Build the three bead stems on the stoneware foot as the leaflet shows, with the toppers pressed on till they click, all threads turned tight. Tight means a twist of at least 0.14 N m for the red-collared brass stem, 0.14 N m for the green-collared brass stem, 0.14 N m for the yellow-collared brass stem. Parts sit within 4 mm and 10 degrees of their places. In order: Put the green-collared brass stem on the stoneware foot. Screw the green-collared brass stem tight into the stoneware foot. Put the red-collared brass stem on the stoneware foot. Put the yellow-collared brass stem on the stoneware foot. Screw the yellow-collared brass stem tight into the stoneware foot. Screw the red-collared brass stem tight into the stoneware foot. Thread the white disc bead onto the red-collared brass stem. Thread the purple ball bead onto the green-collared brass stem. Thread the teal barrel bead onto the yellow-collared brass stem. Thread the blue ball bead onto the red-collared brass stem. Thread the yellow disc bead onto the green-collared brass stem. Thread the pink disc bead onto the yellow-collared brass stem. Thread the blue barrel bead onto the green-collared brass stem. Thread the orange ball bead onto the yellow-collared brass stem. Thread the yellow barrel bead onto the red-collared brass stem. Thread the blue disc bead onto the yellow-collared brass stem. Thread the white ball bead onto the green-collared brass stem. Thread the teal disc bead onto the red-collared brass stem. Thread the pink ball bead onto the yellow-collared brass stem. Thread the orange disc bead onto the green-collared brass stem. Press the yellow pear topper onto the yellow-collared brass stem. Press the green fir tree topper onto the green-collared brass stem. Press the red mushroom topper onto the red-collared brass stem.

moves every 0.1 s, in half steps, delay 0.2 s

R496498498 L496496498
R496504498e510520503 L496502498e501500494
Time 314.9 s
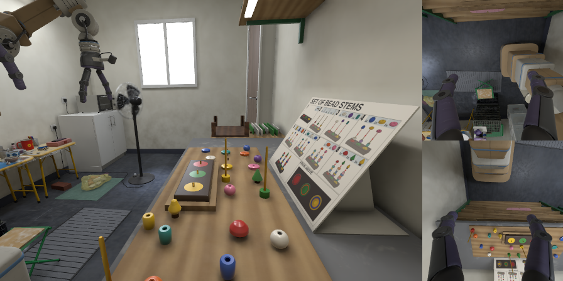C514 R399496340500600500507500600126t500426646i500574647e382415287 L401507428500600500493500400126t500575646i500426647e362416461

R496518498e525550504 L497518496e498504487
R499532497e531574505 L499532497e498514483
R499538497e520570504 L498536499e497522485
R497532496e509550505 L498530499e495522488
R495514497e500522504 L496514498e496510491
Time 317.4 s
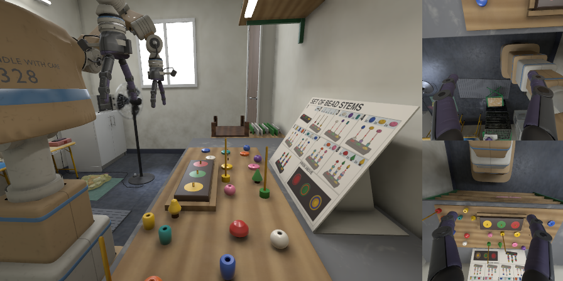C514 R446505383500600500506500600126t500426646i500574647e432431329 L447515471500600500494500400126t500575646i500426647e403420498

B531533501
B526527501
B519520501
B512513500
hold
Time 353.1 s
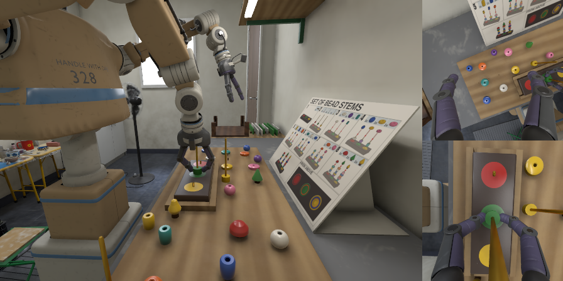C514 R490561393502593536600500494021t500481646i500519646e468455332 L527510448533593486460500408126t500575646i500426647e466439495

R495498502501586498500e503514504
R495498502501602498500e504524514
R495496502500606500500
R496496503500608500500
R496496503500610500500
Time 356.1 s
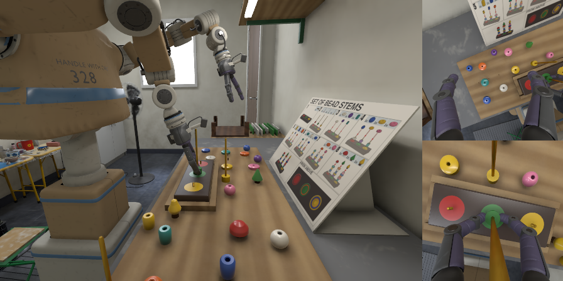C514 R489561393535594500501500400021t500481645i500519647e467465350 L527510448533593486460500408126t500575646i500426647e466439495

R498496495500416500500t500496500i500503500
R501498494500398500500t500493500i500507499
R501498494500392500500i500507499
R501498494500390500500t500504500i500499499
R503496495500388500500t500504500i500499500
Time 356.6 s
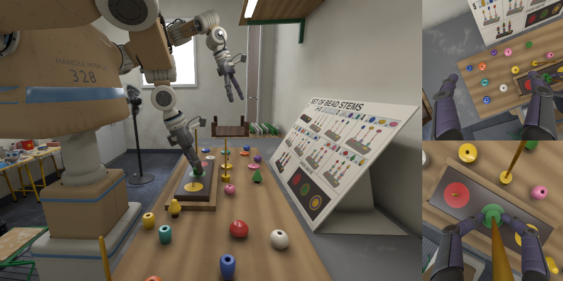C514 R489561393531593518550500414030t500476646i500523647e469462337 L527510448533593486460500408126t500575646i500426647e466439495

R505496496502404501500t500504500i500501500
R503496499502424501500t500504500i500502500e496478512
R498496499t500504500e494466533
R497496496500510500500t500501500i500497500e496480520
R496498498500554500500t500507497i500487496e499496506
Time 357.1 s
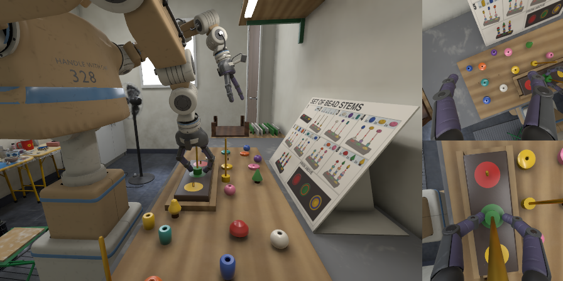C514 R490561393506593535599500484031t500478646i500526646e468458329 L527510447533593486460500408126t500575646i500426647e466439495

R494498499500586500500t500514494i500477492e504518497
R493498501501602498500t500519492i500473489
R495498502501608498500
R494496503500610500500t500520492i500475490
R495496504500608500500
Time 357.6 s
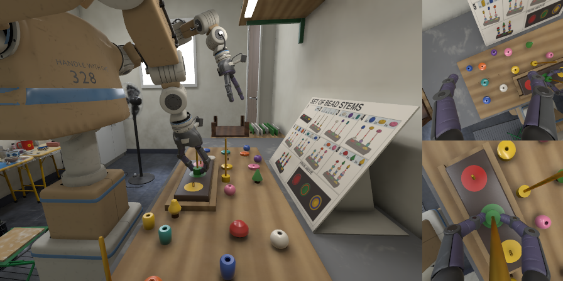C514 R489561393521593528580500440021t500481645i500519645e468457332 L527510447533593486460500408126t500575646i500426647e466439495

R495496504501596498500i500475489e490528574
R496496503501578498500i500474489e493536553
Rt500509496i500486495
R497496496500490500500t500499500i500499500
R498498495498446499500t500497500i500502500
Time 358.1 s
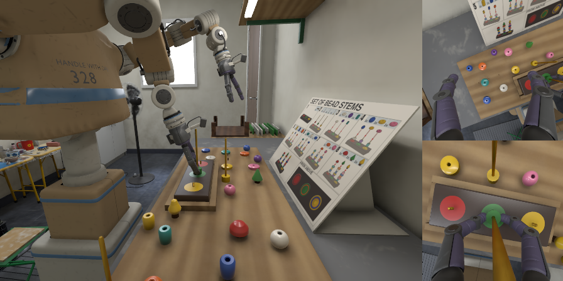C514 R489561393536593502504500400021t500482645i500520645e467464349 L527510448533593486460500408126t500575646i500426647e466439495

R499498493500414500500t500496500i500504500
R499498493500396500500t500497500
R502496492500394500500
R501496494501392503500t500503501i500497501
R502496496501390503500i500497501
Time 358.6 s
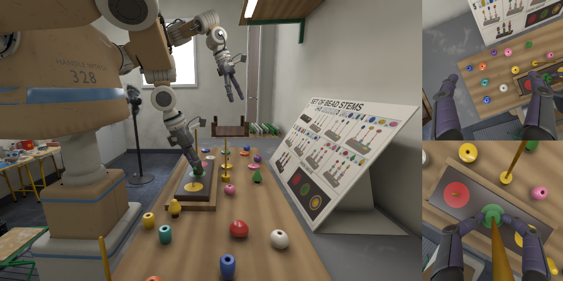C514 R489561393531593518551499414029t500478645i500523646e469462338 L527510448533593486460500408126t500575646i500426647e466439495

R504496497502402501500t500504501i500497501
R503498499503426499500t500499500i500495500e497482510
R501498498502452501500t500499499i500495500e495470531
R500496496500476500500t500504499i500498500
Rt500513496i500489496
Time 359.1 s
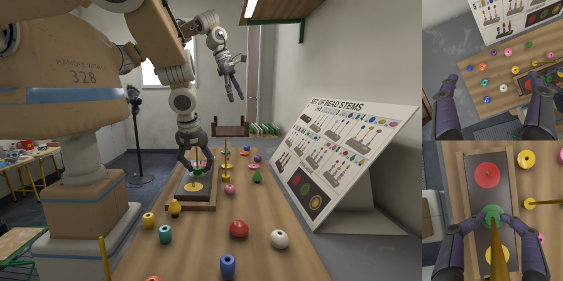C514 R490561393506593535599500483025t500479647i500521647e468458329 L527510448533593486460500408126t500575646i500426647e466439495

Rt500520493i500478490
Rt500523490i500471485
R498496499500512500500
R498496499500532500500i500471486
R496496498500560500500
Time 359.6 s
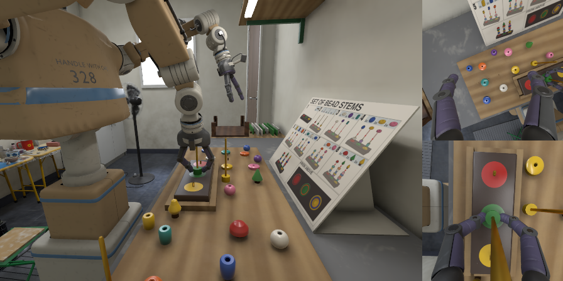C514 R490561393502593536600500494021t500481646i500519646e468455332 L527510448533593486460500408126t500575646i500426647e466439495

R496496500501586498500e503514504
R494496499501604498500
R494496499500606500500
R495496502500610500500
R495496502500610500500
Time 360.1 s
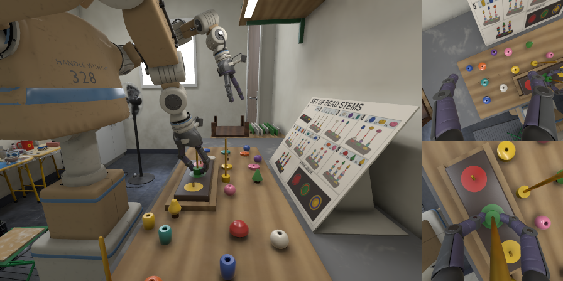C514 R490561393522593529580500440021t500481646i500519646e468457333 L527510448533593486460500408126t500575646i500426647e466439495

R495496502501600498500e491532572
R496496500501578498500e495542549
Rt500511496i500485494
R496496495500490500500t500499500i500499500
R497496494498446499500t500498500i500502500
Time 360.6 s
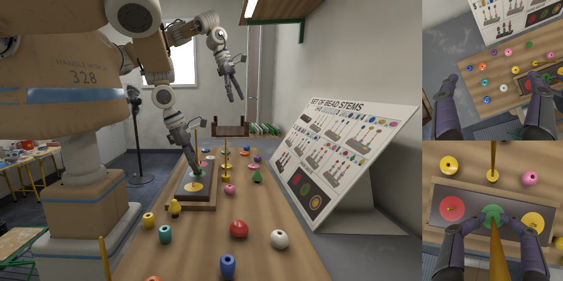C514 R490561393536593502504500400021t500481646i500519646e467464349 L527510448533593486460500408126t500575646i500426647e466439495

R498498495497414501500t500496500i500504500
R498498495499398502500t500494500i500507500
R501498494502392501500t500493500i500507500
R500496496502390501500t500505500i500496500
R502496496502390501500t500506500i500495500
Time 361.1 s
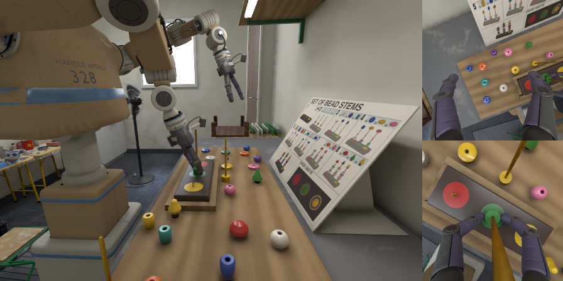C514 R489561393531594517550499414030t500476646i500523647e469462338 L527510447533593486460500408126t500575646i500426647e466439495

R504496497502402501500
R501496498502424501500t500506500i500495500e496476512
Rt500501500i500495500e494464533
R496496498500510500500t500505498i500494498
R496498498500554500500t500512495i500482493
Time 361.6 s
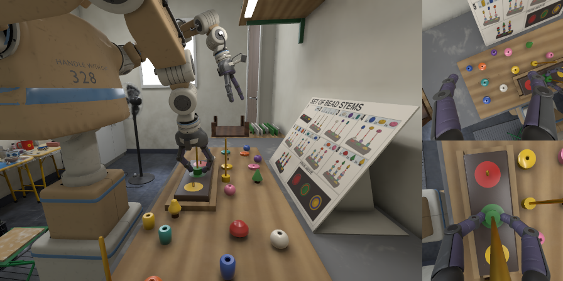C514 R490561393506593535599500484025t500479647i500521647e468458329 L527510447533593486460500408126t500575646i500426647e466439495

R494498499500586500500t500520491i500472487e504518497
R491498500501604498500t500521491i500470486
R492496503501610498500t500521491i500470486
R492496503500608500500
R494496503500608500500
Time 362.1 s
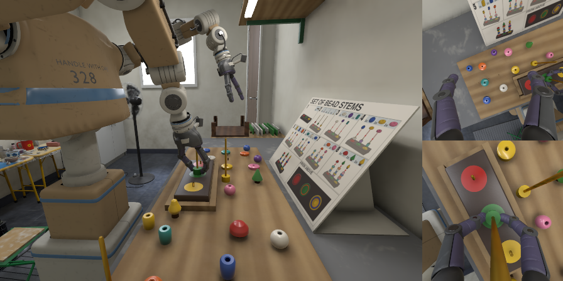C514 R489561393522593528579500439021t500482646i500519646e468458333 L527510448533593486460500408126t500575646i500426647e466439495

R494496503500596500500
R495496502501578498500e493536553
Rt500510496i500484494
R495496497498490499500t500499500i500499500
R496496495497446501500t500498500i500502500
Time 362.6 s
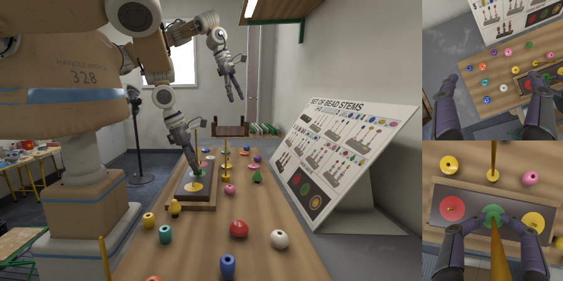C514 R489561393536593502504500400021t500482646i500519646e467464349 L527510448533593486460500408126t500575646i500426647e466439495

R497496494499412502500t500496500i500504500
R499498493500396500500t500494500i500506500
R502498492502390501500t500494500
R503498495502392501500t500505500i500495500
R505496496502390501500t500505500i500494500
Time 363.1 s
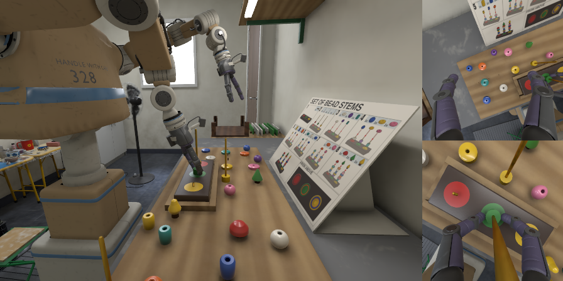C514 R489561393531593517551499414030t500477646i500524647e469462338 L527510448533593486460500408126t500575646i500426647e466439495

R505496496500402500500t500505500
R503496499502422501500t500505500e497482510
Rt500505498i500493497e495470531
R496496498501510498500t500512496i500481493
R495496497500554500500t500518492i500471487
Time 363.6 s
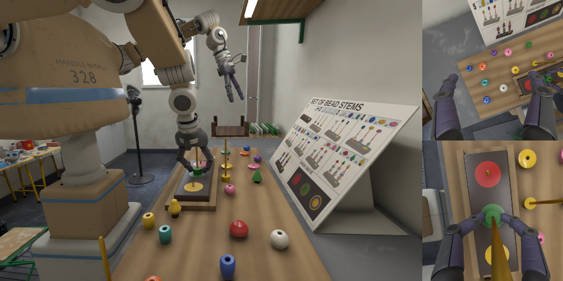C514 R490561393506593535599500484025t500480646i500521647e468458329 L527510447533593486460500408126t500575646i500426647e466439495

R494498499500588500500t500520491i500470486e503514499
R493496501500604500500t500520491i500470486
R493496501500608500500
R492496503500608500500
R494496503499608497500
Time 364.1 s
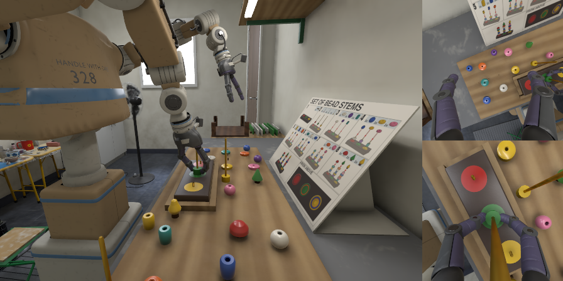C514 R490561393522593528579500439021t500482646i500519646e468457333 L527510448533593486460500408126t500575646i500426647e466439495

R494496503499598497500e490532574
R495496502500576500500e493536553
R496496500500538500500t500510496i500484494
R495496497500490500500t500501500i500499500
R496496495500446500500t500498500i500502500
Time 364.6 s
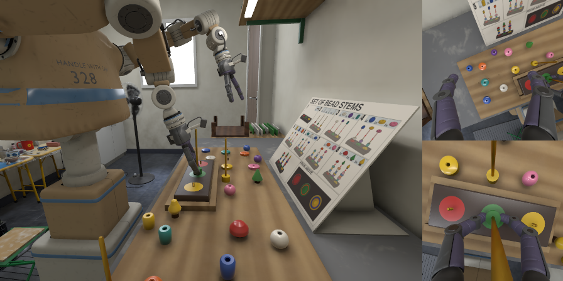C514 R490561393536593501504500400021t500482646i500519646e467464349 L527510448533593486460500408126t500575646i500426647e466439495

R497496494500414500500t500496500i500504500
R499498493500398500500t500493500i500506500
R502498492500390500500t500493500i500506500
R503498495500392500500t500505500i500495500
R503496495500392500500t500505500i500495500
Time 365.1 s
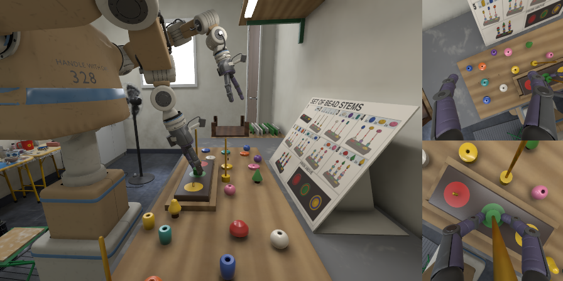C514 R489561393531593518551499414030t500477646i500524647e469461338 L527510447533593486460500408126t500575646i500426647e466439495

R504496497502400501500t500505500
R503496499502422501500t500505500i500495500e497482510
R501496498502450501500t500505500i500499500e495470531
R499496497500478500500t500504499i500493498
Rt500511495i500482493
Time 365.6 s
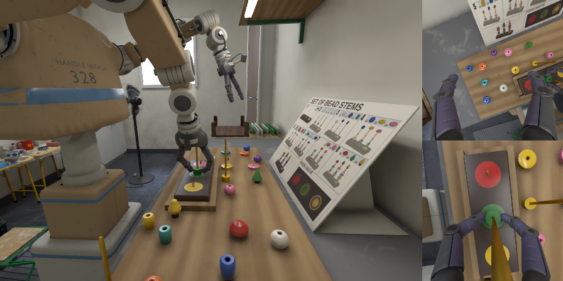C514 R490561393506593535599500485025t500479646i500522647e468458329 L527510447533593486460500408126t500575646i500426647e466439495

Rt500518491i500472487
Rt500520491i500470486
R497496496500512500500t500521491i500470486
R496496498500534500500
R496496500500562500500
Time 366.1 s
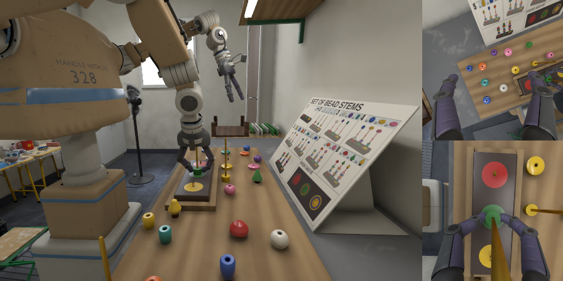C514 R490561393502593536600500495021t500481646i500519646e468455332 L527510448533593486460500408126t500575646i500426647e466439495

R496496500500588500500t500520491e504518502
R496496500500602500500
R495496502500608500500
R495498502499610497500
R495496502501608498500
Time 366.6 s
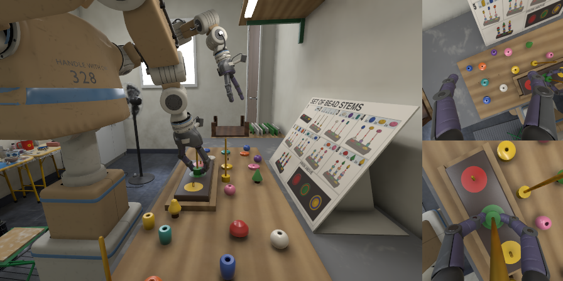C514 R490561393521593528580500440021t500481646i500519646e468458333 L527510448533593486460500408126t500575646i500426647e466439495

R495496502500596500500e491532568
R495496502500576500500e493538553
Rt500511496i500485494
R495496497500490500500t500499500i500499500
R496496495500446500500t500498500i500502500
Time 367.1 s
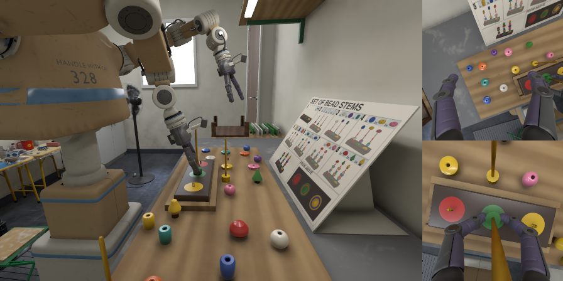C514 R490561393536593501504500400021t500481646i500519646e467464349 L527510448533593486460500408126t500575646i500426647e466439495

R497498494500414500500t500496500i500503500
R499498493500398500500t500494500i500506500
R501498494501392503500t500494500i500506500
R503496495501392503500t500505500i500501500
R502496496502390501500t500505500i500499500
